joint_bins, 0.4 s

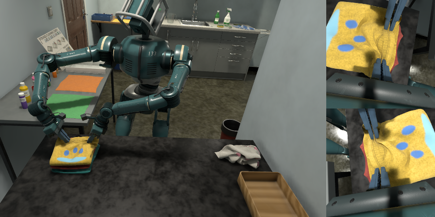R joints 78 59 -102 82 -62 65 -92, 460 -291 806, -10 47 -88, 97 23 1, 5. L joints 77 -2 -104 76 -104 46 7, 436 -180 805, 12 -46 -88, -97 -23 -1, 3. Torso joints 370. Base. Camera 1224 261 1540, -85 -9 -52, -15 99 8

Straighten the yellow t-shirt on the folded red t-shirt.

130 132 128 134 126 126 131 15 131 129 127 134 122 129 135 0 128 128 128 128
